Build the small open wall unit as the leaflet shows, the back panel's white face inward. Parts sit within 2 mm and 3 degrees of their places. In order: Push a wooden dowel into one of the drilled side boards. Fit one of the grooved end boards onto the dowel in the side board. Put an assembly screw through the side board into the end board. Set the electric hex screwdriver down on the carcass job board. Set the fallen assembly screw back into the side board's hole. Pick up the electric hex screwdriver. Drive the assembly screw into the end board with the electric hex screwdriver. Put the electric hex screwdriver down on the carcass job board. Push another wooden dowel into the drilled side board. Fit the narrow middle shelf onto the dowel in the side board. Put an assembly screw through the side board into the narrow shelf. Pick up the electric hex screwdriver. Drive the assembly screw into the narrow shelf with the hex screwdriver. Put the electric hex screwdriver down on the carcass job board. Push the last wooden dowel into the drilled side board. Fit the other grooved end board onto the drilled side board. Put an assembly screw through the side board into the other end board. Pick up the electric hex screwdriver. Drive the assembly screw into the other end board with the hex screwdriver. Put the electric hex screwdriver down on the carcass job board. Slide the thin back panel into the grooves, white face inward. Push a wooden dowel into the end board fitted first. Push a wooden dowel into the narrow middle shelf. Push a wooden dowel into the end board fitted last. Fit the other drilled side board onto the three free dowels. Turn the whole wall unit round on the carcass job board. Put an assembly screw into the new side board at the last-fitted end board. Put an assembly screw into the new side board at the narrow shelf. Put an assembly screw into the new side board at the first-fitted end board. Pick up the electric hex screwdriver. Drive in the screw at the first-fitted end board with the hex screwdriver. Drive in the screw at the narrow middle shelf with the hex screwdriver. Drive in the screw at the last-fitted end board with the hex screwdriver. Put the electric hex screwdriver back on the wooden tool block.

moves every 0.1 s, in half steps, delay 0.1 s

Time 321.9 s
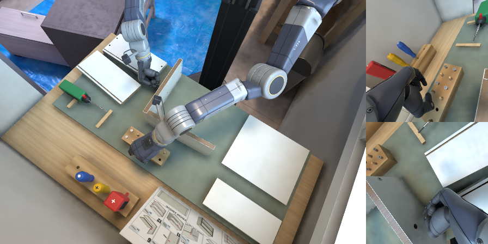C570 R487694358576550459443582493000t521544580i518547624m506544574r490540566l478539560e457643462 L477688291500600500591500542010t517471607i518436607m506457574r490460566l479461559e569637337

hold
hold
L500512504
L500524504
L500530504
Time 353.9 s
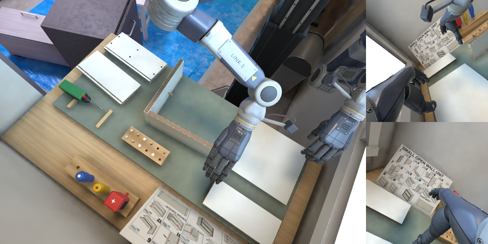C570 R544659271494597475446475420096t515479618i521614619m504615620r488616616l471613596e501587346 L608656290490598485554518582047t515483625i521423625m504419626r487419621l473417611e651670361

R554514420506500492500t500502500m500501500e557528447 Lt500498500i500505500m500507500r500507500
R551516421508498493500t500509503i500497501m500498500e563528449 Lt500498500i500503500m500506500r500505500l500505499
R550520422510498494500t500500501i500501499m500500501e568528452 Li500502500m500501500r500504500e499504493
R544532430510498494500t500503501i500498501m500498501e569532459 Lt500494499i500503499m500502499
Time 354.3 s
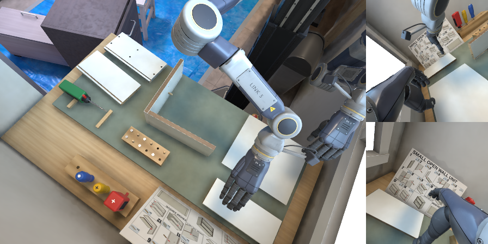C570 R555663253499598482445484418096t515483620i521611620m504614620r488615617l471613596e515593335 L608656290490598485554518582036t515479625i521428625m504427626r487427621l473425609e651669361

R538548441509500496500t500496498i500503499m500501500 Lt500498500i500502500
R529566454508500497500 Lt500495499i500504500m500503500
R521582468508500497500 Lt500499500i501500500m500501500
R516584474508500497500m500501500 Lt500502500i500498500
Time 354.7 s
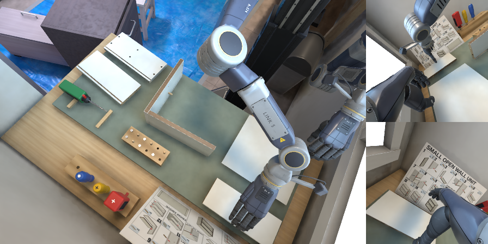C570 R563678242502599490445492417096t515480618i521614619m504614620r488615617l471613596e530604329 L608656290490598485554518582029t515474624i521432625m504430625r487429622l473426609e651669361

R513576480507500499500e566548490
R507556486504500500500
R504534493
R501514498500500500500
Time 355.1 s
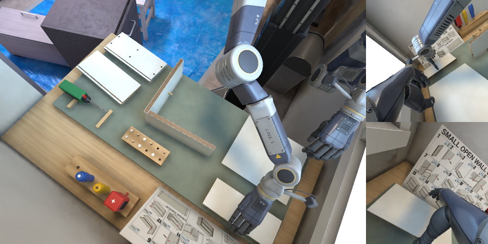C570 R565691239502600494445497417096t515480618i521614619m504615621r488615617l471613596e541612328 L608656290490598485554518582033t515477624i521429625m504429625r487429622l473426609e651670361

hold
hold
hold
hold
hold
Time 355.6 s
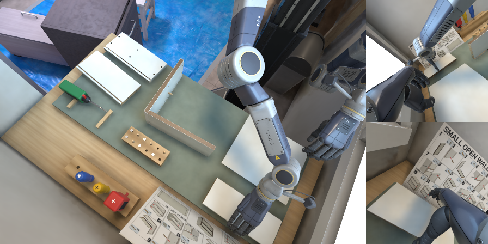C570 R565691238502600494445497417096t515480618i521614619m504615621r488615617l471613596e542613328 L608656290490598485554518582033t515477624i521429625m504429625r487429622l473426609e651670361

R501496503 L501498503
R501494503
L501498503
L501498503
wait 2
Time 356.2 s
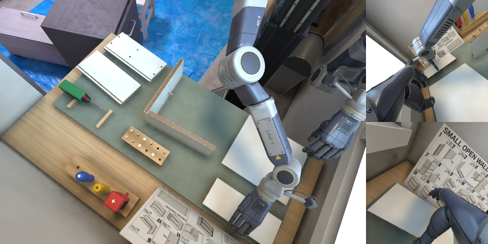C570 R565691238502600494445497417096t515480618i521614619m504615621r488615617l471613596e542613328 L608656290490598485554518582033t515477624i521429625m504429625r487429622l473426609e651670361

R496512503
R494526503
R495534506
R495536506
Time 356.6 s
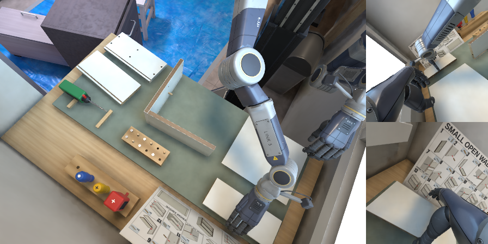C570 R564696239502600494445497417096t515480618i521614619m504615621r488615617l471613596e543616329 L608656290490598485554518582033t515477624i521429625m504429625r487429622l473426609e651670361

R498530504
R500518504
R501506503
hold
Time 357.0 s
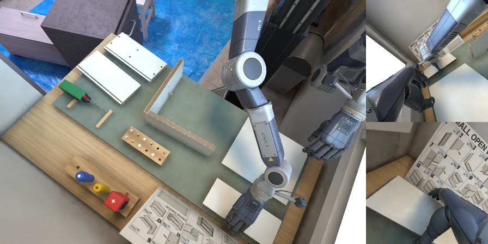C570 R564701239502600494445497417096t515480618i521614619m504615621r488615617l471613596e546619330 L608656290490598485554518582033t515477624i521429625m504429625r487429622l473426609e651670361

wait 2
Rt500504503i500495503m500494503r500495503l500495503
hold
Ri500495503m500495503r500495503l500496503
Rt500505503i500495503m500495503r500495502l500495504
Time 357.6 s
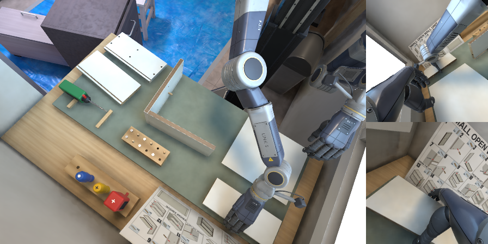C570 R564701239502600494445497417096t515482620i521610622m504611623r488611619l472608599e546619330 L608656290490598485554518582033t515477624i521429625m504429625r487429622l473426609e651670361

Ri500495502m500495501r500495502
Rt500505502i500499501m500495501r500495501l501495503
Rt501502501m500495500r500495500l501497502
Rt500509503i500496502m500498501r500498500l500497501
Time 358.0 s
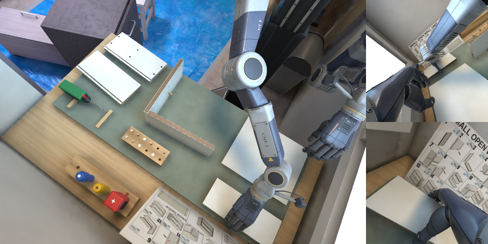C570 R564701239502600494445497417096t515484622i521608623m504605625r488605621l472603603e546619330 L608656290490598485554518582033t515477624i521429625m504429625r487429622l473426609e651670361

Rt500519505i500490503m500496501r500497501
R500500504t500530506i500486504m500493501r500496501
Rt500531506i500485504m500492501
Rr500496501
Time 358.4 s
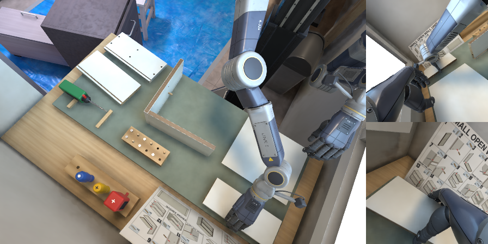C570 R564700238503600494445496417096t515485622i521607624m504604626r488604621l473597606e546619329 L608656290490598485554518582033t515477624i521429625m504429625r487429622l473426609e651670361

Rt500530505
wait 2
L494492503497504501500
L485484508495510504500
R500502504 L472474510491518509500
R500500504 L462464512489526512500
